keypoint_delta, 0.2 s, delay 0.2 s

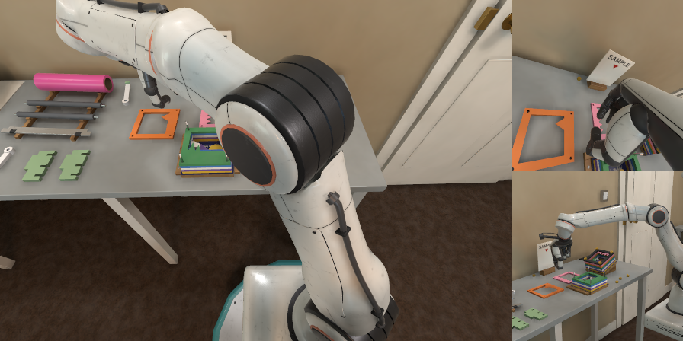R -232 448 569, 0 100 0, 49 0 87, 9, tips 24 45 155, 25 89 157, 9 62 105, -14 57 94, -30 55 85. Base. Head 0 54. Camera 1329, 0 81 58, 100 0 0

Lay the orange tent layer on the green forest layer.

R441533549510501501486500499t500500500i500500500m500500500r500500500l500500500 B500500500
